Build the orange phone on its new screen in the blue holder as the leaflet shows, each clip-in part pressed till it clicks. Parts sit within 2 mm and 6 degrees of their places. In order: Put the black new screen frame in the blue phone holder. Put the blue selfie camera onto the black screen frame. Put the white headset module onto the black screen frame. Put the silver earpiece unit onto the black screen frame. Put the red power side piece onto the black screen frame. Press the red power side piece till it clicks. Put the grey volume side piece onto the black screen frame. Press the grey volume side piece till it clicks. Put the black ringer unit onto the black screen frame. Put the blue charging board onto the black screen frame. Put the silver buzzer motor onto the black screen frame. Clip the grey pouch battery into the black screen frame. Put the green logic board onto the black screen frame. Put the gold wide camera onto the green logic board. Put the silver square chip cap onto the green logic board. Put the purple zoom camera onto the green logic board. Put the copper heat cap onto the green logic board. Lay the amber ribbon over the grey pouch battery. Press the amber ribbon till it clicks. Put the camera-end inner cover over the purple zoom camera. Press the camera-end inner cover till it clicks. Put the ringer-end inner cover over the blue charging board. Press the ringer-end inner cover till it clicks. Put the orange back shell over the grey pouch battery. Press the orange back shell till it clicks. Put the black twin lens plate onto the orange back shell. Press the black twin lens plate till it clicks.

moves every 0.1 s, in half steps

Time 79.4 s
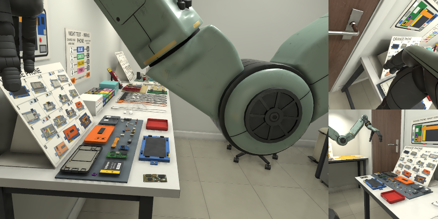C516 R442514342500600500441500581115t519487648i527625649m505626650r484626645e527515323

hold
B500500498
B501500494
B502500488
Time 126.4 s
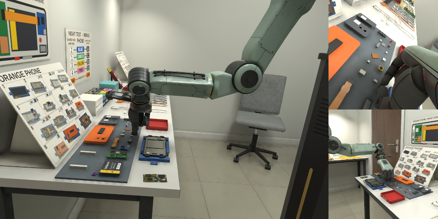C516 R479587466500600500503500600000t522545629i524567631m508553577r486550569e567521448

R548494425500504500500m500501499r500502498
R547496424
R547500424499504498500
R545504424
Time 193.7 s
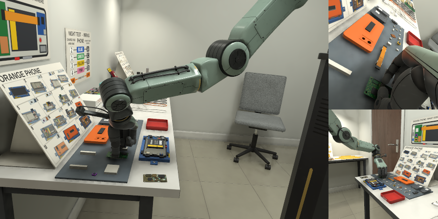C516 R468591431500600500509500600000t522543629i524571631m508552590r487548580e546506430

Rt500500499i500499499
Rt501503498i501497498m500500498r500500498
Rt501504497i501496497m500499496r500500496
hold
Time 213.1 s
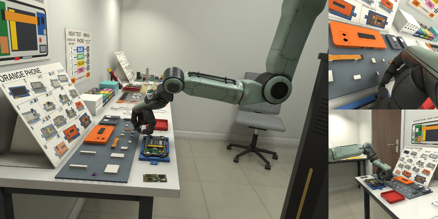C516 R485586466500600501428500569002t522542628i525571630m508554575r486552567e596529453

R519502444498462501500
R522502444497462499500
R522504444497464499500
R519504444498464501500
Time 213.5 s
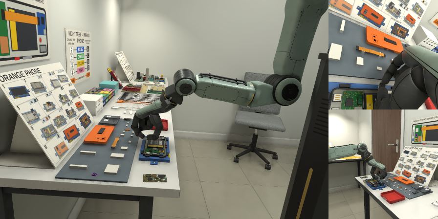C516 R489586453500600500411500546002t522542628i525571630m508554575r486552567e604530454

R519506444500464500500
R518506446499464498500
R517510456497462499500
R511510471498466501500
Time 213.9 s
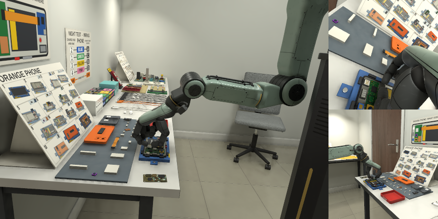C516 R493588441500600501402500519002t522542628i525571630m508554575r486552567e609530454

R505506488498480501500
hold
hold
R500500500
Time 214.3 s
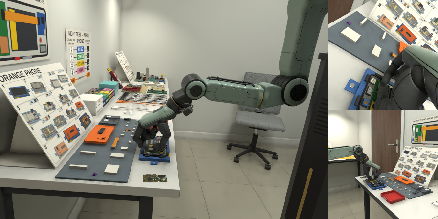C516 R494589440500600500400500510002t522542628i525571630m508554575r486552567e610530455

hold
R500502500499498498500
R500506500
R500508500
R500508500
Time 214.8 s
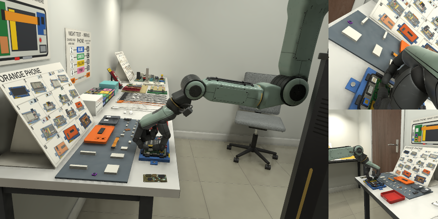C516 R494590440501600500400501509002t522542628i525571630m508554575r486552567e609530454

hold
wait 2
Rt500502499i500498499
Rt501500500i500499500
R502494499t500499500i500501500
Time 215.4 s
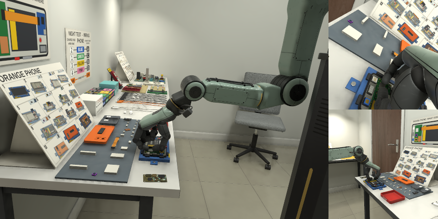C516 R494590440501600500400501509002t522541628i524570630m508554575r486552567e609530454

R502486499
R494480494
R481478483t500501500m500499506r500498505
R472480474500492500500t500501500m500499507r500499506
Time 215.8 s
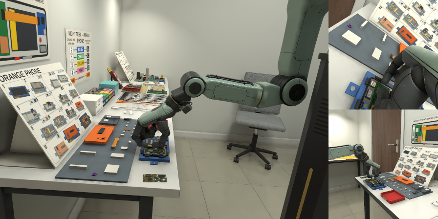C516 R492586438500600500400500509003t522541628i525571630m508553577r487551568e608530454

R467486470500476500500m500501508r500499506
R466492468500468500500m500500507r500499507
R466494468500466500500m500500506r500499506
R466494468498466501500m500499505r500499505
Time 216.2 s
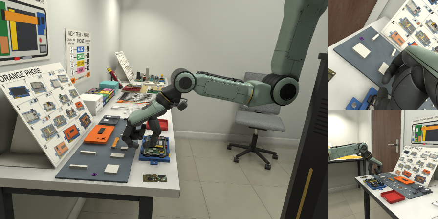C516 R485584431501600501401501487002t523542628i525571630m508553587r487549577e599529453

R466494468498466501500
R466496468500464500500
R468496467500464500500
R468498467498466501500
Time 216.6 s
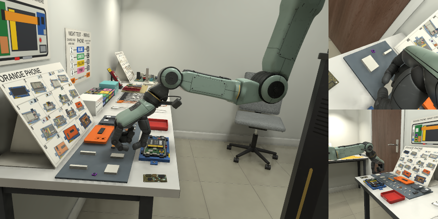C516 R478583424500600501408501461001t523542628i525571630m508552590r487549580e588528452

R466498468498466501500
R467498470498466501500
R466498468497466499500
R466500468499466498500
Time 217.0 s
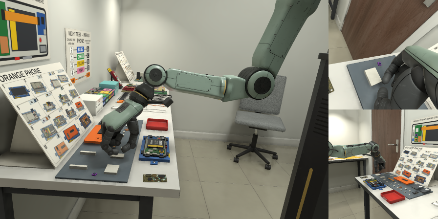C516 R470583417500600500422500438001t523542628i525571630m508552590r487549580e576525450

R466500468500466500500
R468500467498466501500
R468500467498466501500
R466500468500466500500
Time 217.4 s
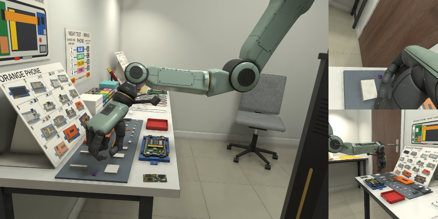C516 R463583409500600500441500419001t523542628i525571630m508552590r487549580e561519448

R466500468500466500500
R467504470500468500500
R471506473498470501500
R478506478498474501500
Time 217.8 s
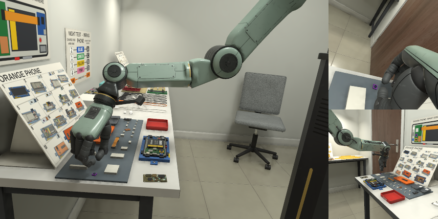C516 R455584403500600501463500407001t523542628i525571630m508552590r487549580e545509445

R490502490500486500500
hold
hold
hold
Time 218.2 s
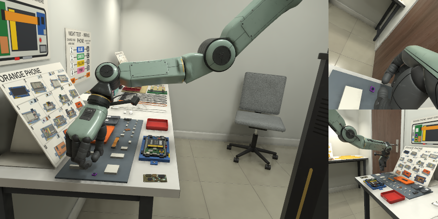C516 R454585401500600501469501405001t523542628i525571630m508552590r487549580e540505444

R504518495500498500500
R509534492
R507532496
R503524501498500501500
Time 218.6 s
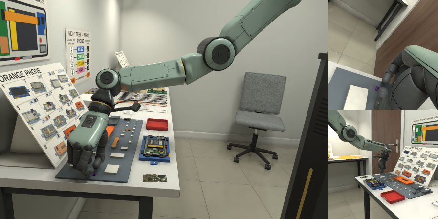C516 R455590400500600501470501405001t523542628i525571630m508552590r487549580e539504443

R500516500
R500510500
hold
hold
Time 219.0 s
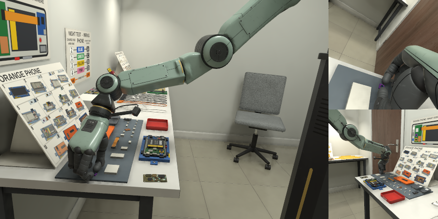C516 R455593400500600500470500404001t523542628i525571630m508552590r487549580e538503443

Rt500501500i500499500
Rt500504500i500495500
hold
Rt499504500i500495500
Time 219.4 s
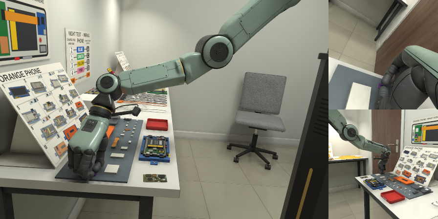C516 R455593400500600500470500405000t522544629i524568631m508552590r487549580e538503443

Rt500499500i500499500
Rt500502498i500497498m500500498r500500498
Rt501504497i501496497m500499496r500500496
hold
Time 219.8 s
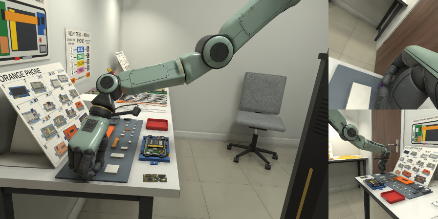C516 R455593400500600500470500405000t522543628i525568631m508552587r487549577e538503443

R500500500t501505498i501496498m500500496r500500496
Rm500500496r500500497
Rm500500496r500500497
Rm500500496r500501497
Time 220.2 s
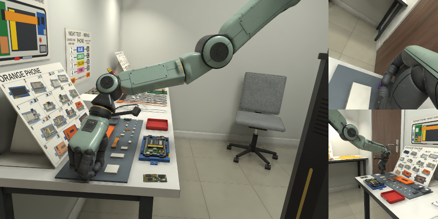C516 R455593400500600500470500405000t522544629i525568631m508552582r487549573e538503443

R500494500
R501486502m500500496r500501497
R509480509
R522478520m500501497r500501497
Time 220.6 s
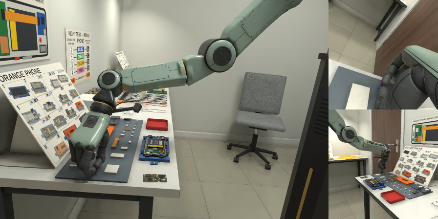C516 R457589402500600500470500404000t523544629i525568631m508552578r487550570e541505444

R540482535500496500500
R553486546500494500500
R561490555501492497500m500501499r500501499
R568492560501490497500
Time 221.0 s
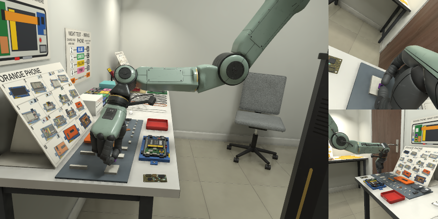C516 R468586412499600500475500403000t523544629i525568631m508553576r487551568e554515449

R570496564499492498500
R570500564499492498500
R570500564501490497500
R572502563501490497500
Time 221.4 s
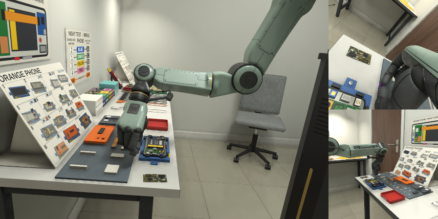C516 R484585426499600499481499402000t523544629i525568631m508554576r487552567e569523455

R567506559501492497500
R564510556502492499500
R548512544502490499500
R532512528501490497500
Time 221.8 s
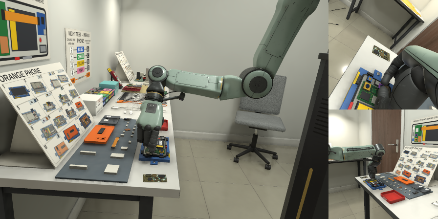C516 R496587437499600499488499401000t523544629i525568631m508554576r487552567e580526457

R515510515
hold
R501502502502498499500
R500500500502498499500
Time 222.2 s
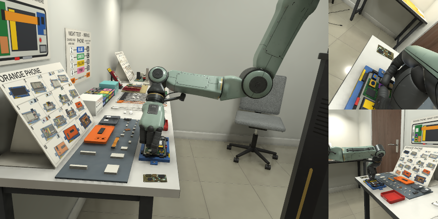C516 R497588438500600500490500400000t523544629i525568631m508554576r487552567e581526458

hold
R500500500
R502504499500498500500
R502506499
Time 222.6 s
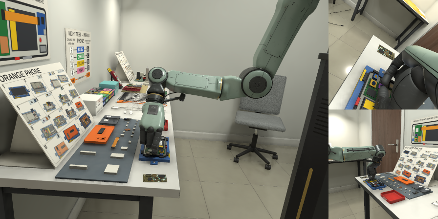C516 R498589438500600500491500400000t523544629i525568631m508554576r487552567e580526458

R500506500
R500504500
hold
hold
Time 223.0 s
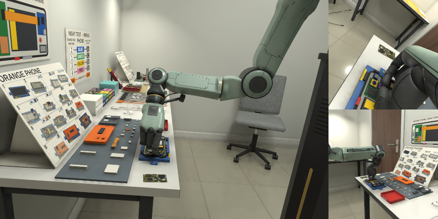C516 R498590438500600500491500400000t523544629i525568631m508554576r487552567e580526458

hold
Rt500503499i500497499
Rt500501500i500499500
Rt500499500i500501500
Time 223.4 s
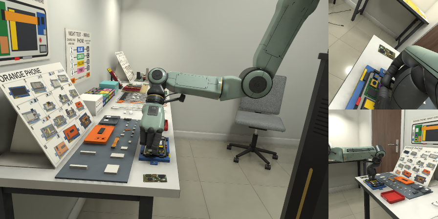C516 R498590438500600500491500400000t522543629i525568631m508554576r487552567e580526458

hold
Rt500498500i500502500
hold
R500498500
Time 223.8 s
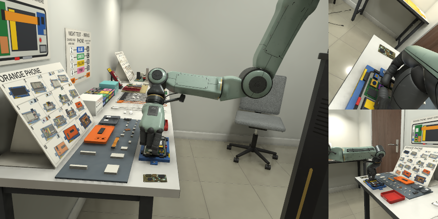C516 R498590438500600500491500400000t522542629i525569630m508554576r487552567e580526458

R500490500
R496480505t500498500i499503500m500499503r500499503
R487478521t500495500i499506500m500499508r500497507
R477480540500504500500t500495500i499507500m500498509r500497508
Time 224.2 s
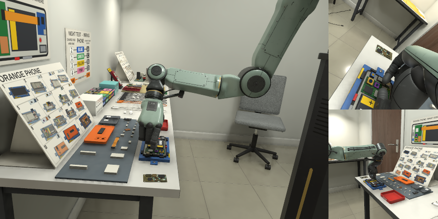C516 R496586441500600500491500400006t522539629i524574631m508552581r487549572e579526458

R466484558500516500500m500499508r500498507
R459490566500528500500m500500506r500500505
R457492570500534500500r500500504
R458494569500536500500
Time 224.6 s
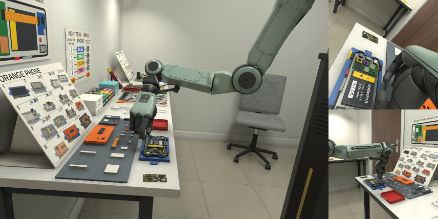C516 R487583456500600499469500405009t522536629i523577631m508552589r487548579e574524463

R458496569500534500500
R460498568502534499500m499500501
R458498569503534501500
R458500569503534501500
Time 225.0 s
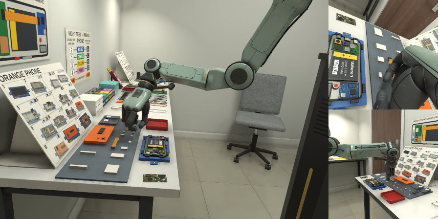C516 R478583471501600499446500416010t522536629i524577631m508552589r487548580e570522468

R458500569501534502500
R458500569501534502500
R458502569501534502500
R461506565503534501500
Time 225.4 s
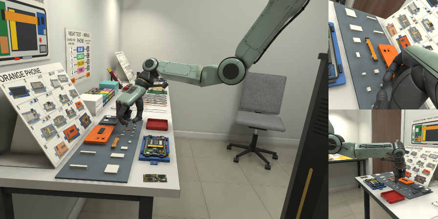C516 R468584487501600499425500433010t522536629i524577631m507552589r487548580e565519474

R469508552503534501500
R479508532501530502500
R491504517501516502500
R497500504
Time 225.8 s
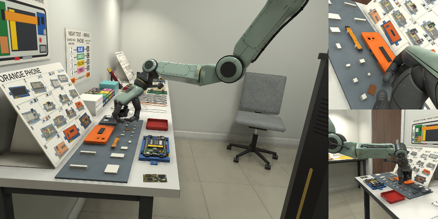C516 R465585493501600499415500447010t522536629i524577631m507552589r487548580e563518476

hold
hold
R503518494501492502500t500499500
R507534487501486502500
